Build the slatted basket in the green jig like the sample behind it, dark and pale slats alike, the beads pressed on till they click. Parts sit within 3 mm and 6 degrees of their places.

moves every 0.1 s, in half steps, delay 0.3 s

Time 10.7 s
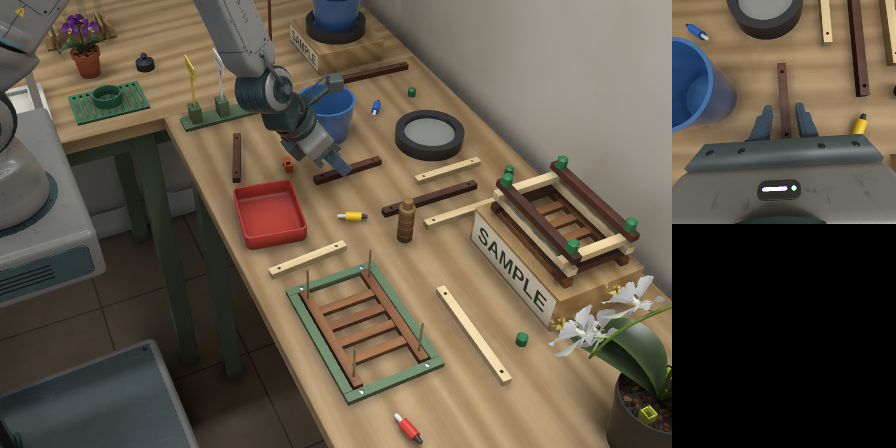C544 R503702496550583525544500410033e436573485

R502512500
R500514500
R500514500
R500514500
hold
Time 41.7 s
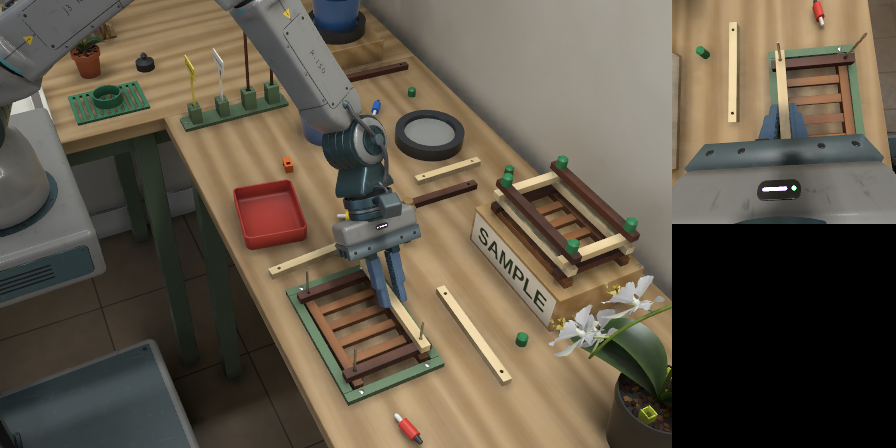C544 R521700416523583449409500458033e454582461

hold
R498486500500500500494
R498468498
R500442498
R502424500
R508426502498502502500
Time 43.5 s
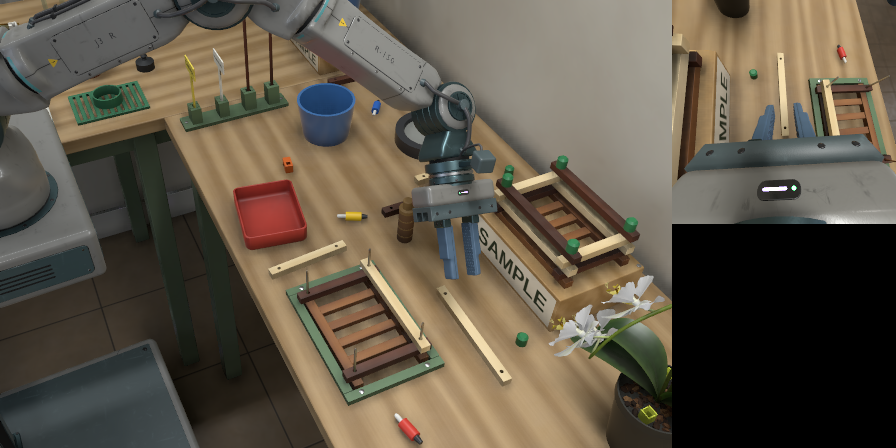C544 R545692421512574434410480461027e464601461

hold
hold
hold
hold
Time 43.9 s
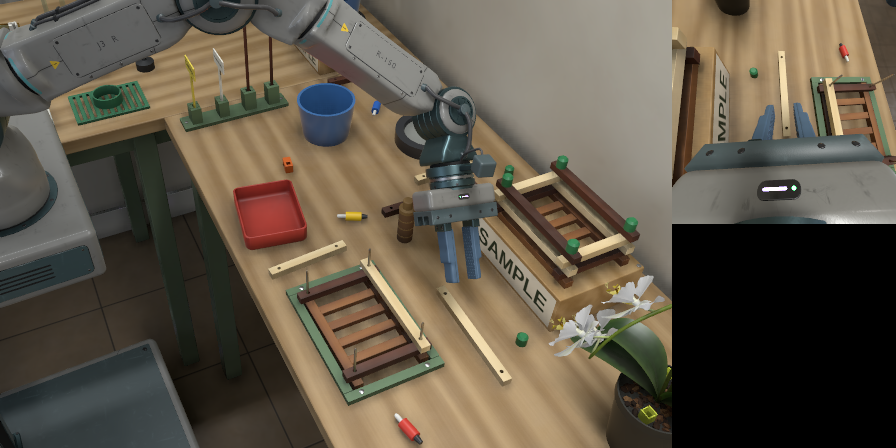C544 R545693421512574434410480461027e465601461

R502508494
R503520488
R501536484
R499544486
R497544488
R496534492
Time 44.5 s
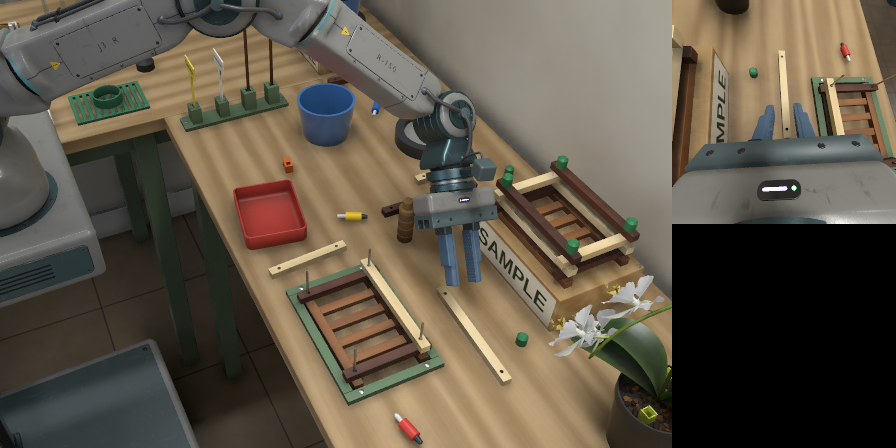C544 R546696419512574434410480461027e466604460

R494526496
R496518498
R498512500
hold
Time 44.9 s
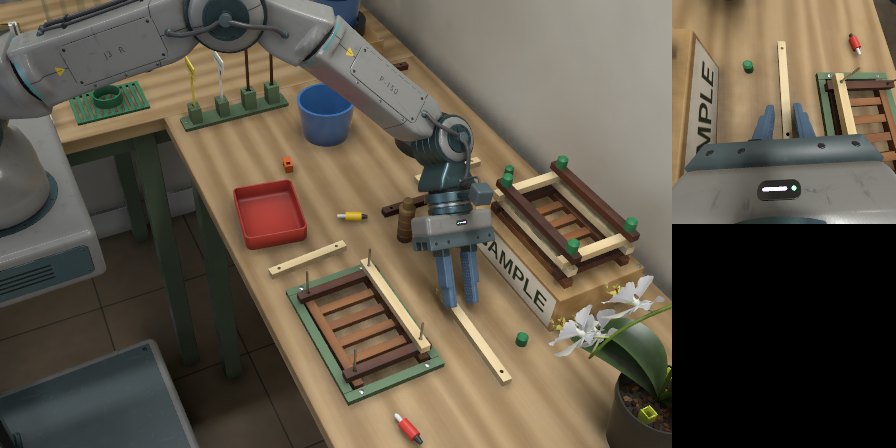C544 R545704417512574434410480461027e467608460

hold
R500502500500500502473
hold
hold
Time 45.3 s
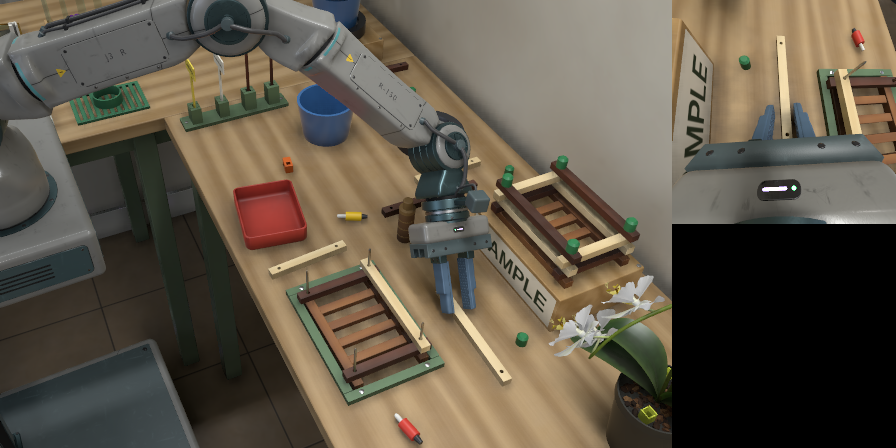C544 R545705417512574434410480461027e468609460

R498502500
hold
hold
R500488500
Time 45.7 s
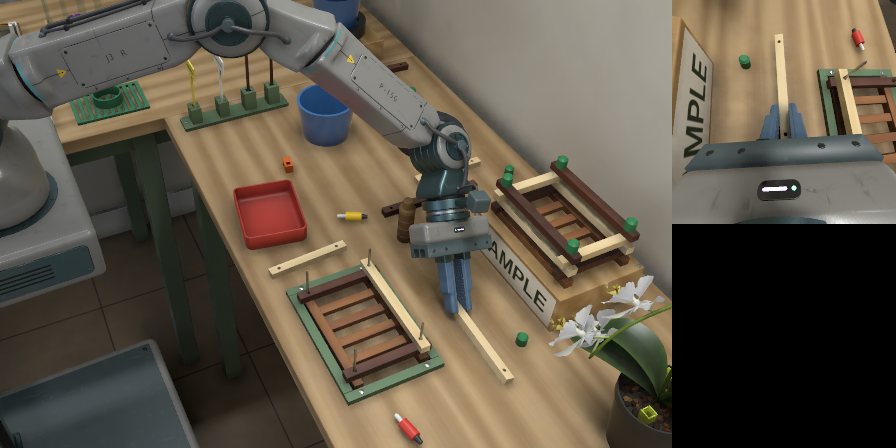C544 R545706417511574434410479461013e468609460

R498470500
R488438499500500496500
R472418499502500494500
R452408498502500492500
